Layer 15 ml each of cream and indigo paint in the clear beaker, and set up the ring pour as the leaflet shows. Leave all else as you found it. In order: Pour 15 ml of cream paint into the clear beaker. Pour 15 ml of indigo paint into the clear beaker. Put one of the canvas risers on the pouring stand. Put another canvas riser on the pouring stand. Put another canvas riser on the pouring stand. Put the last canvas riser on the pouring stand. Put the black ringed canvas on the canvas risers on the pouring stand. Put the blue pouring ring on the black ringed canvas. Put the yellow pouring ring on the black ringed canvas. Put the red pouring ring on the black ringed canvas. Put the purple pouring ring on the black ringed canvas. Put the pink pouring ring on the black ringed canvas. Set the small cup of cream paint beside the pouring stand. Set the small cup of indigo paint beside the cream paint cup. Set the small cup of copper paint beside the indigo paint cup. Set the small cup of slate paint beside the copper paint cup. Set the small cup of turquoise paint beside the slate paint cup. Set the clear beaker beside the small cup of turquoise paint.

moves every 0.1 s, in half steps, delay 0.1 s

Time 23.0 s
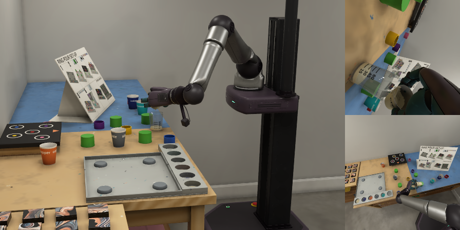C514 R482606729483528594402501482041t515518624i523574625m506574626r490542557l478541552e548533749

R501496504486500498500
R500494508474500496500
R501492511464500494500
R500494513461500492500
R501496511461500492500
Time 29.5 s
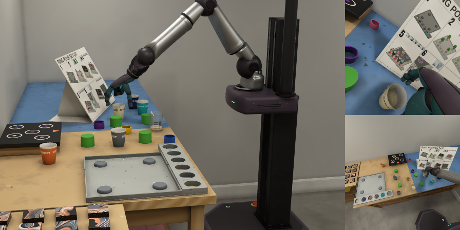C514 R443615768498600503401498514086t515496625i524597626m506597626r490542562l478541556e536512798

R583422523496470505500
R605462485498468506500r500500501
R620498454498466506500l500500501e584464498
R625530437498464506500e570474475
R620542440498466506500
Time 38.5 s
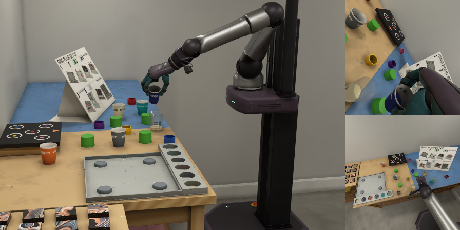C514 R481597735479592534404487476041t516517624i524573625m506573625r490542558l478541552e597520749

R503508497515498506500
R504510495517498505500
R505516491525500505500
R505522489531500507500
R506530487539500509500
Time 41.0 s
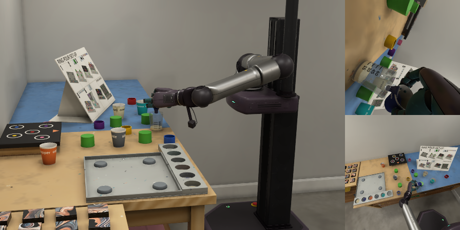C514 R482606729466524591406496466040t515517624i524572625m506573625r490542558l478541552e604568725

hold
hold
R504500501498500499500
hold
hold
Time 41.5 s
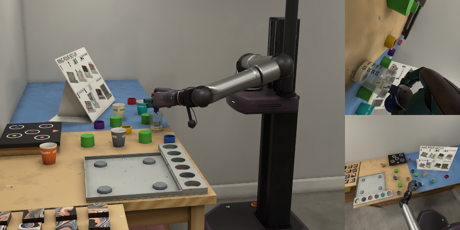C514 R482606729466524591406496466040t515517624i524572625m506573625r490542558l478541552e604568725

R501498502
hold
hold
hold
hold
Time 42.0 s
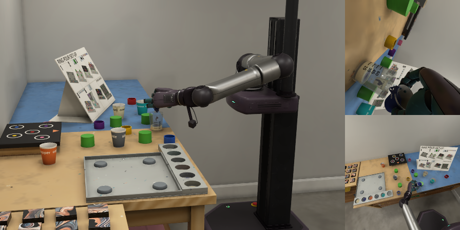C514 R482607729466525591406496466040t515517624i524572625m506573625r490542558l478541552e604568726

hold
hold
R500498500504502501500
R500498500508502502500
R500498500512500503500
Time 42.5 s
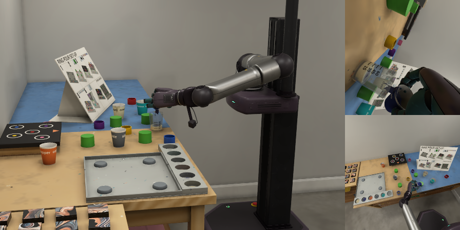C514 R482606729466524591406496466040t515517624i524572625m506573625r490542558l478541552e604568726

R502498501512500503500
R502498501510500503500
hold
hold
hold
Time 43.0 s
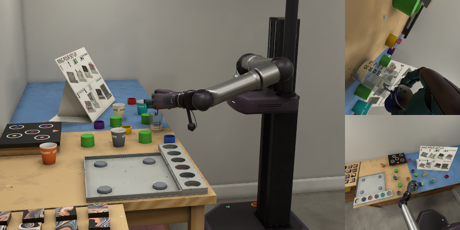C514 R482606729466517593406497466040t515517624i524572625m506573625r490542558l478541552e604571725

R501498502
hold
hold
R501498502501498498500
hold
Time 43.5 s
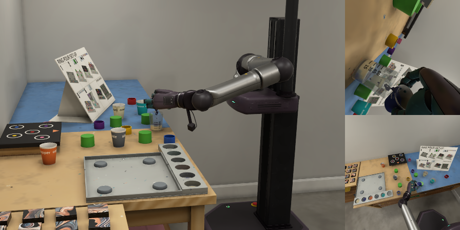C514 R482606729466517593406497467040t515517624i524572625m506573625r490542558l478541552e604571725

hold
hold
hold
hold
hold
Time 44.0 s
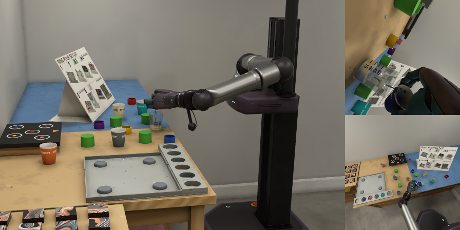C514 R482606729466516593406498466040t515517624i524572625m506573625r490542558l478541552e604571725

hold
hold
R501498502496500499500
R501498504484500497500
R500496508471500493500
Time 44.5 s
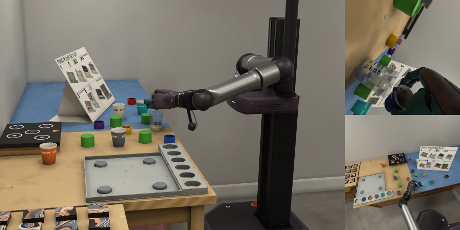C514 R482606729466517592406498466040t515517624i524572625m506573625r490542558l478541552e604570725

R499496512461500492500
R500494513457500491500
R501494511457500491500
R499494510459500492500
R500496508471500493500
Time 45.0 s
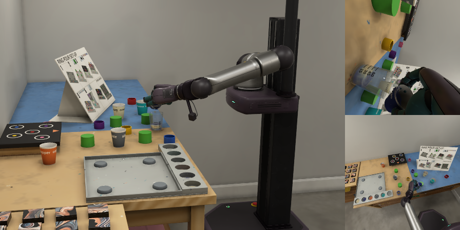C514 R482607730467542585406494467040t515517624i524572625m506573625r490542558l478541552e604559727

R500498506484500497500
hold
hold
hold
hold
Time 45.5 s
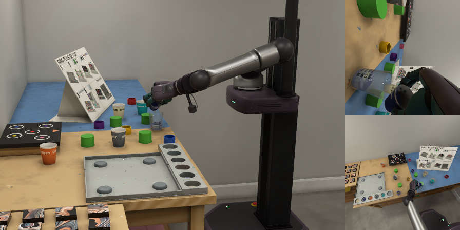C514 R482607730469554578406492468040t515517624i524572625m506573625r490542558l478541552e604553729

hold
hold
hold
hold
hold
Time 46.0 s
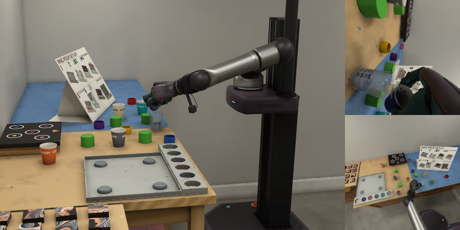C514 R482607730469554578406492468040t515517624i524572625m506573625r490542558l478541552e604553729

hold
hold
hold
hold
hold
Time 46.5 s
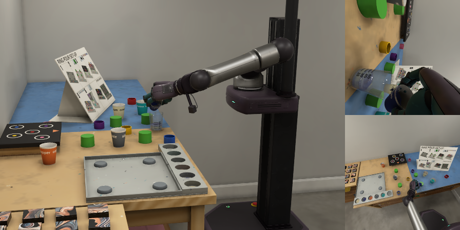C514 R482607730469554578406492468040t515517624i524572625m506573625r490542558l478541552e604553729

hold
hold
hold
hold
hold
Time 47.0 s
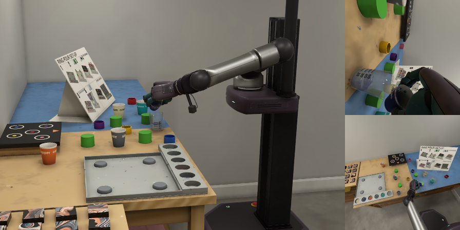C514 R482607730469554578406492468040t515517624i524572625m506573625r490542558l478541552e604553729

hold
hold
R500498506488502499500
R499498510478502496500
R497498516468502495500
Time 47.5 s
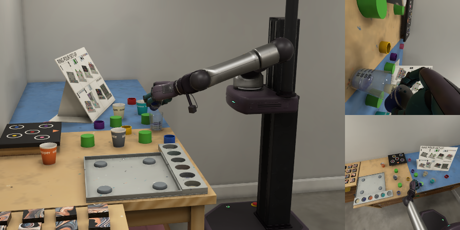C514 R482607730469555578406492468040t515517624i524572625m506573625r490542558l478541552e604553729

R497498516466500494500
R499500516464500494500
R499498516464500494500
R499494516462500493500
R499486516462500493500
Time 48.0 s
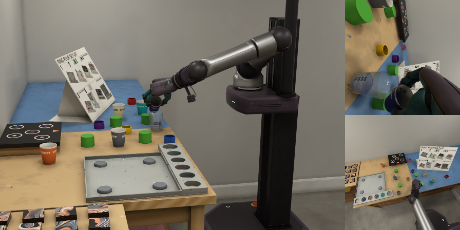C514 R482608733472574562405488471040t515517624i524572625m506573625r490542558l478541552e602541734

R499478518461500492500
R497472518461500492500
R497468518461500492500
R499464510462500493500
R505462491473500494500
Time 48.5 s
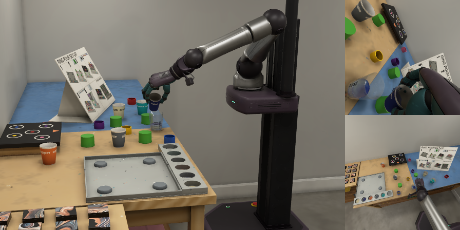C514 R481604735477590538404486475040t515517624i524572625m506573625r490542558l478541552e598525744

R512458466484500497500e506480521
R518452432488500497500e517498505
R524446411486500498500
R526454397482500497500
R529470396482500497500
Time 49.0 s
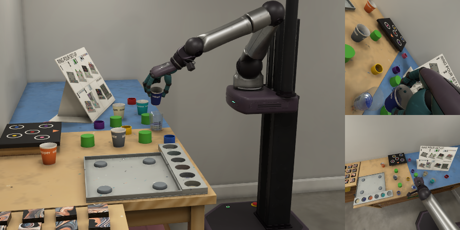C514 R483596728480595525404485477040t515517624i524572625m506573625r490542558l478541552e598519750

R525500407485500495500
R521530423485500495500
R515568444485500495500
R510596459482500497500
R509610478482500497500
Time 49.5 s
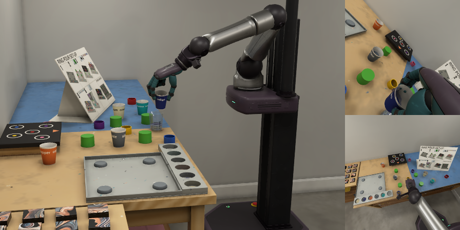C514 R488597705483598512403485479040t515517624i524572625m506573625r490542558l478541552e599523746

R505606489482500497500
R502584499486500498500
R502562501488500499500
R501538502
R501522502
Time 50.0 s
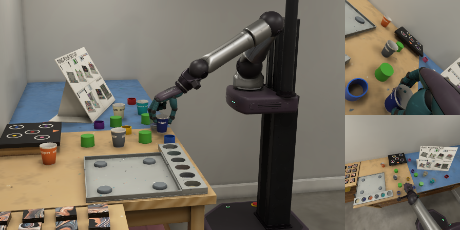C514 R489618702485599501403485481040t515517624i524572625m506573625r490542558l478541552e595529741

R501510502498500499500
hold
hold
hold
hold
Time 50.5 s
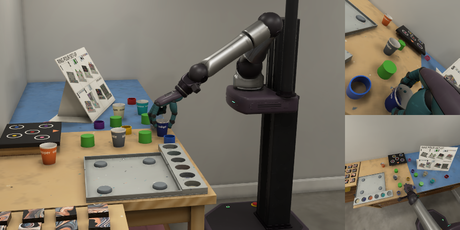C514 R489621701485599499403485481040t515517624i524573625m506573625r490542558l478541552e594530740

hold
hold
hold
hold
hold
